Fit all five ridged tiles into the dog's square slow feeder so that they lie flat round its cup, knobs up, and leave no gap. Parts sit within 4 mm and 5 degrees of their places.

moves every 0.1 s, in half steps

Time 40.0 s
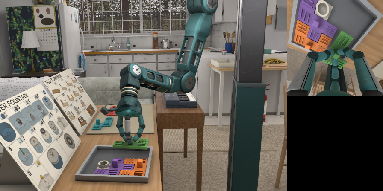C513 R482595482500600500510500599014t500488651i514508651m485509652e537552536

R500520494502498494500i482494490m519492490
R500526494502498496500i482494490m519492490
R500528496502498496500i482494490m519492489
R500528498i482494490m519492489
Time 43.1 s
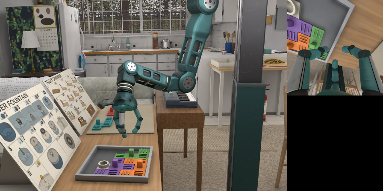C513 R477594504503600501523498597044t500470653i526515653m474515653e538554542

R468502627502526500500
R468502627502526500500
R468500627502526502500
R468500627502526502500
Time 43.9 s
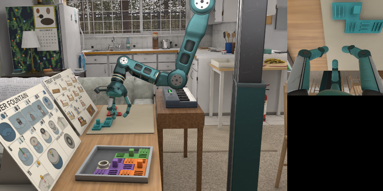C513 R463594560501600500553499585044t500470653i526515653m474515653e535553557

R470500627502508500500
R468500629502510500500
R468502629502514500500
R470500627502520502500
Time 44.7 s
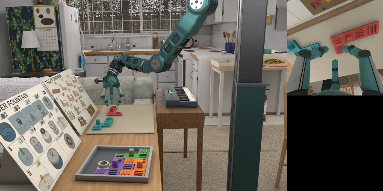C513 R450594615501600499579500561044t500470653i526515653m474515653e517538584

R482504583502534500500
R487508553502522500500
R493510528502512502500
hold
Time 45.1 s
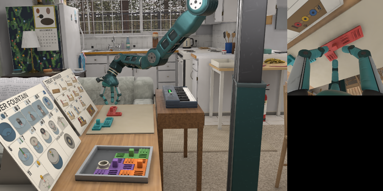C513 R448596626500600499587500549044t500470653i526515653m474515653e513531591

R500502500
R500500500502500500500
hold
hold
hold
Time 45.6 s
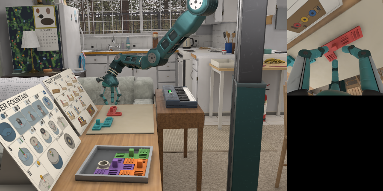C513 R448596626500600500587500549044t500470653i526515653m474515653e513531591

R496512498t500505500i495497500m505497500
R494522500
R492532500t500505500i495497500m505497500
R492536502t500505500i495497500m505497500
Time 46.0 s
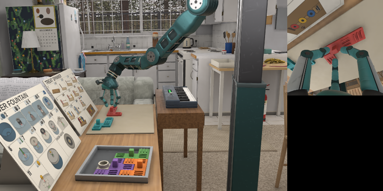C513 R447601626500600500587500549034t500475653i522513653m478513653e511529592

R496530500t500505500i495497500m505497500
R500518500t500505500i495497500m505497500
Rt500505500i495497500m501499500
Rt500505500i495497500
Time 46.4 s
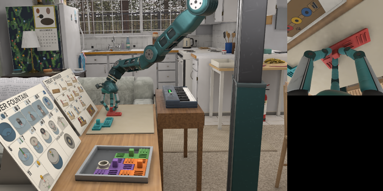C513 R447605626500600500587500549022t500481653i516509653m482510653e510527593

Rt500505500i495497500
Rt500501499i498499499m502499499
Rt500504497i494496496m508496496
Rt500508495i489494493m512493494
Rt500510495i487493492m514492493
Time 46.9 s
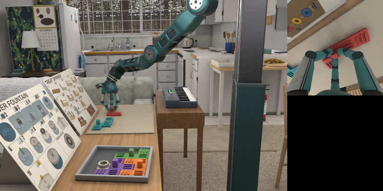C513 R447605626500600500587500549017t500484652i513508652m483510652e510527593

Ri488493494m513493494
Ri489493494
R498490500
R498474500498498500500
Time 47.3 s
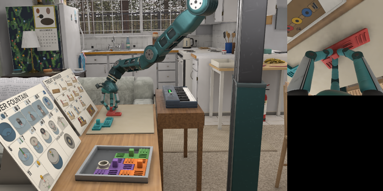C513 R446604626500600500587500549016t500484651i513507652m484509652e510527593

R504452494498482500500
R511436489500462500500
R515446483500440500500t500510496i489493494m513492494
R519466481500426500500t500511495i487492492m515491492
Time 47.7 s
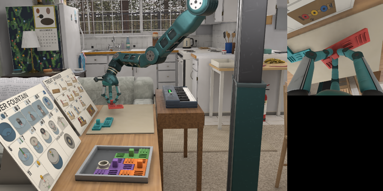C513 R448593623500600500571500570016t500484651i513507652m484509652e511528593

R523478485500420500500t500512494i485490491m516490491
R525484489500418498500t500513494i484490490m517489490
R522488495500418500500i485490491m517489490
R518492499502418502500i485490491m517489490
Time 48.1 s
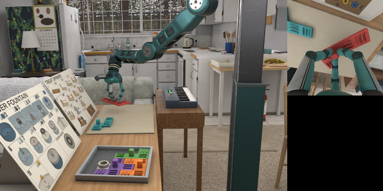C513 R453590621499600501518499598015t500485652i512507652m484509652e507522596

R505496512510420506500
R493500524517422511500i485490491m517489490
R487504525521424511500i485490491m517489490
R485504521522424509500i485490491m517489490
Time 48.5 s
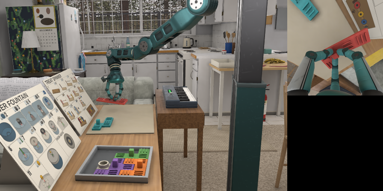C513 R452590626489599509460487591015t500485652i512507652m484509652e502517596

R487500515518422505500i485490491m517489490
R490498507516420499500i486490491m517489490
R490498496514420495500i486490491m517489490
R489496483510420493500i486490491m517489490
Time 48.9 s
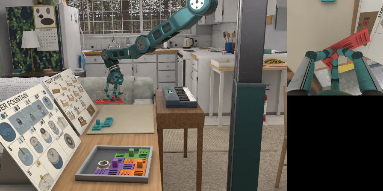C513 R450590627482598512416478550015t500485652i512507652m484509652e499515593

R485496473510422491500i486490491m517489490
R480498463512422493500i486490491m517489490
R477498447512420495500i486489491m517489490
R475498431514422497500i486489491m517489490
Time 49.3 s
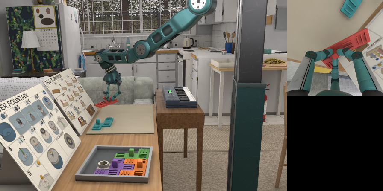C513 R446589619481598508402481491015t500485652i512507652m484509652e498522583

R481498409514422497500i486489491m517488490
R489496391514422495500i486489491m517488490
R500496378512424495500i486489491m517488490
R506496372510428493500i486489491m516488490
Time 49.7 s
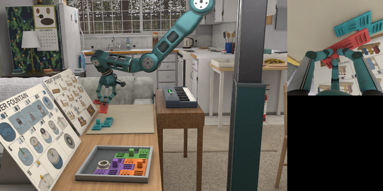C513 R443588596480598507424488436015t500485652i512507652m484509652e505536565

R514494373508432490500i486489491m516488490
R518494375506436490500i486489491m516488490
R522496375505438488500i486489491m516488490
R526496375503440486500i486489491m516488490
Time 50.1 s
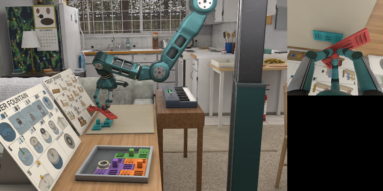C513 R447587568485599503464498407015t500485652i512507652m484509652e514543551

R528498375501444486500i486489491m516488490
R528498375501446488500i486489491m516488490
R528500375501448488500i486489491m516488490
R530502375499452488500i487489491m516488490
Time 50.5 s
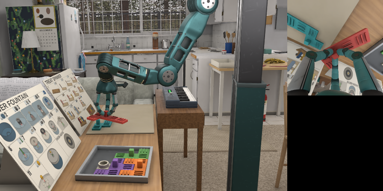C513 R453587541494600501505501400015t500485652i512507652m484509652e519546540

R530506377499458490500i487489491m516488490
R528508377498464492500i487489491m516488490
R522510375498470494500i487488491m516488490
R518512379498476498500i487488491m516488490
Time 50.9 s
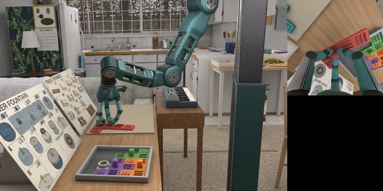C513 R460589513501600500533500406015t500485652i512507652m484509652e521544529

R515516397498484500500i487488491m516487490
R512520419498490500500i487488491m516487490
R508522450i487488491m516487490
R503520476498498500500i487488491m516487490
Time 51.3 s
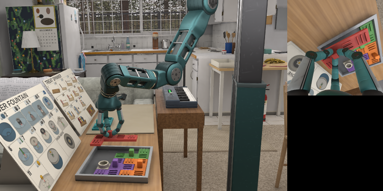C513 R462593495501600500541500409015t500485652i512507652m484509652e521541520

R500512492i487488491m516487490
Ri487488491m516487490
Ri487488491m516487490
Ri487488491m516487490
Ri487488491m516487490
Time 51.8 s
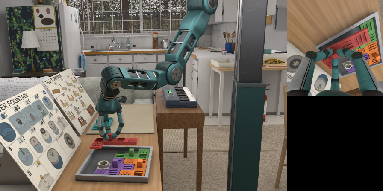C513 R462595494501600499541499409015t500485652i512507652m484509652e520540520

Ri487488491m516487490
Ri487488491m516487490
Rt500513493i487488491m516487490
Ri487488491m516487490
Ri488488491m516487490
R500500500i488488491m516487490
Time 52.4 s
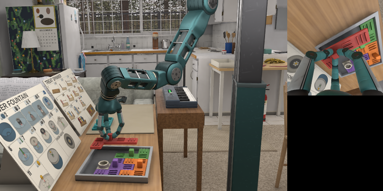C513 R462595494501600499541499409015t500485652i512507652m484509652e520540520

R502510502500500502500i488488491m516487490
R504520504i488488491m516487490
R506526502500500502500i488488491m516487490
R504528502i488488491m516487490
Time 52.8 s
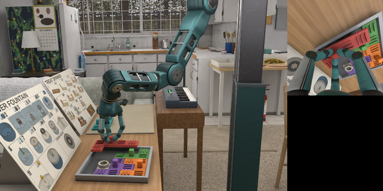C513 R463598494499600499541499409015t500485651i512507652m484509652e522541520

R502528502i488488491m516487490
R500524500i488488491m516487490
R500520500i488488491m515487490
R500516500i488488492m515487490
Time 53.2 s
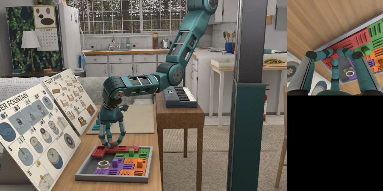C513 R463604494499600499542500409015t500485651i512507651m484509652e522542520

R500512500t500514493i488488492m515487490
R498508500i488488492m515487490
Ri488487491m515487490
Ri488487491m515487490
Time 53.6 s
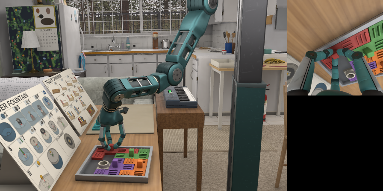C513 R463606494499600499542499409017t500484652i513507652m483510652e521541520

Ri488487491m515487490
Ri488487491m515487490
Ri488487491m515487490
Ri488487491m515487490
Ri488487492m515487490
Ri488487492m515487491
Rt500511495i491491494m512490493
R500502502t500504498i497497498m504496498
Rt500499500i501500500m499500500
Rt500499500
Rt500498500i501501500m499501500
Rt500498500i502501500m499501500
R500496500t500494500i507504500m495503500
R500480500t500488500i512507500m489506499
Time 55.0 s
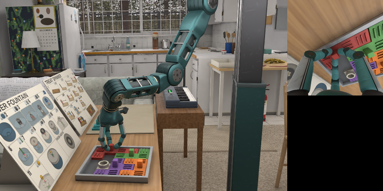C513 R463606494499600499541499409023t500481652i516509652m481511653e522541520

R500462506
R488448535m496502500
R475446569500498500500
R463464600502496500500t500499501
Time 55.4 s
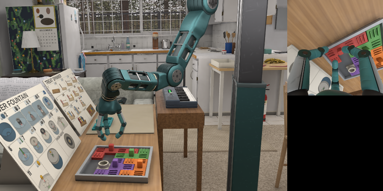C513 R460596502499600499542499409044t500471652i526515652m473516652e522543525

R458486620502496500500
R456498626500496500500
R456500626500496500500
R454500626502496500500
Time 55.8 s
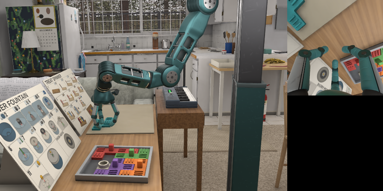C513 R451594529500600499545499411044t500470653i526515652m474515652e520546537

R456500624502496500500
R456500624502496500500
R456500622
R461502606502498502500
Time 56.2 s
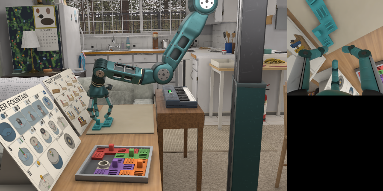C513 R441594557500600500547499412044t500470653i526515652m474515652e514544547

R470506587
R481508557502498500500
R488510531500498500500
R495508512
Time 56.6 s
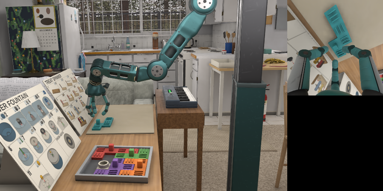C513 R436596571501600500549499413044t500470653i526515652m474515652e510541553

hold
hold
hold
hold
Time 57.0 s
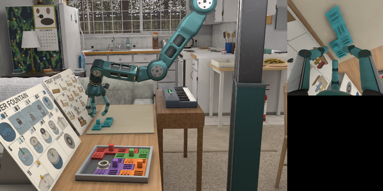C513 R436596571500600500549500413044t500470653i526515652m474515652e511541553

R500510500t500506499i496498500m504498500
R500522502
R502532502t500505500m504498500
R502538502t500504500i496498500m504498500
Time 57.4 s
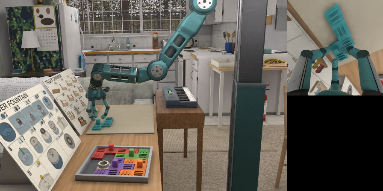C513 R436602571500600500549500413034t500476652i523513652m477513652e511541553

R500530500t500504500i496498500m504498500
R500518500502500502500t500505500m504498500
Rt500504500i496498500m504498500
R502502500500500500500t500504500i496498500m504498500
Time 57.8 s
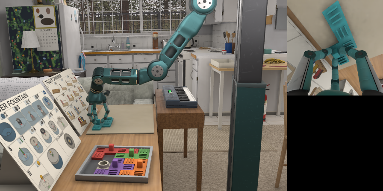C513 R436605571500600500549501413024t500481652i519511652m482510652e511542553

Rt500505500i496498500m504498500
Ri496498500m504498500
Rt500505500i496498500m500500499
Rt500503498i496498498m505497497
Rt500508496i489494494m512493494
Rt500509495i488493493m514492493
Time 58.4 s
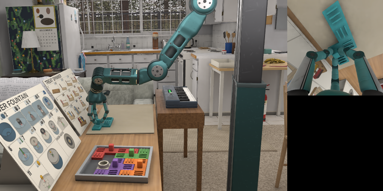C513 R437605571500600500549500413018t500485652i516509652m484509652e511542553

R498498500
R498480500
R500458498
R500430492
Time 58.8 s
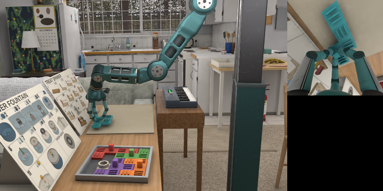C513 R436601571500600500549500413017t500485652i515509652m484509652e511542553

R501410478
R509418438500510500500t500510495i486493493m515492493
R515442397500520498500t500511494i485492491m516491491
R500460374500520498500t500512493i484491490m518490490
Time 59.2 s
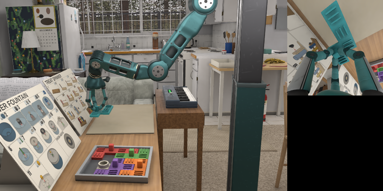C513 R438584558499600500542501409017t500485652i515509652m484509652e510541547

R485468369500518498500
R485482369500528498500t500512494
R490496371498542498500
R498506386498556500500
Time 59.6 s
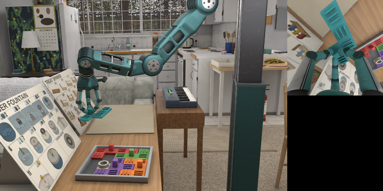C513 R435580530500600500521500402016t500486651i515508651m484509652e501531532

R503510404498566500500
R506512420498568502500
R505514430494568506500
R506520426485570515500
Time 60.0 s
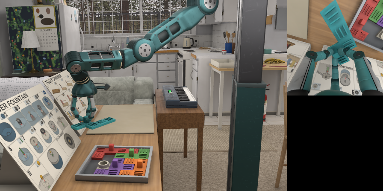C513 R436583511497600499471498404016t500486651i515508651m484509652e492515521

R504522422479574521500
R510522424477578517500
R518518429477580511500
R527514437480582503500
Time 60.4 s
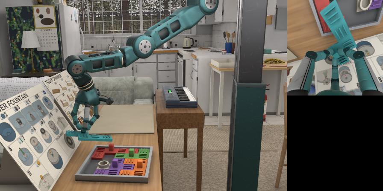C513 R438588494481598490425479437016t500486651i515508651m484509652e493514517

R535510446484582493500i484492491
R544506454489582483500
R550504458493582478500
R558502465499580474500i484492491
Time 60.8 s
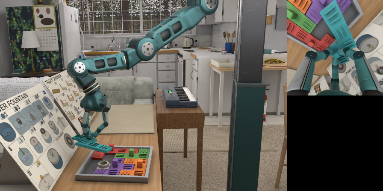C513 R448589483486599495401486495016t500486651i515508651m484509652e495515516

R561500473503576474500i484492491
R559504483501572482500i484492491
R555506491499570490500i484492491
R539508490498574494500i484492491
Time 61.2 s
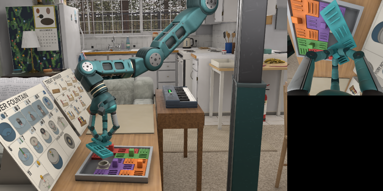C513 R461590478499600500413499549016t500486651i515508651m484509652e504528520

R519512483500578496500i484493491
R501514482500570498500i484493491
R491514484500558500500i484493491
R489512487500540500500i484493491
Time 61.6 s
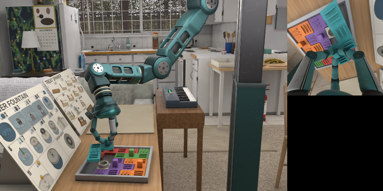C513 R462593475501600501449500586016t500486651i515508651m484509652e510535523

R492512494498524502500i484493491
R496508500498512502500i484493491
R500502502i484493491
Rt500511495i484493491
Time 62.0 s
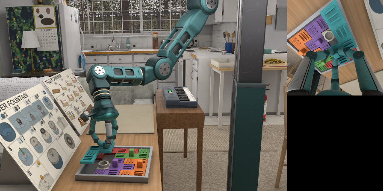C513 R461595474501600500459500591016t500486651i515508651m484509652e511536523

Ri484493492
Ri484493491
Ri484493491
Ri483493491
Ri483493491
Ri483493491
Ri483493491
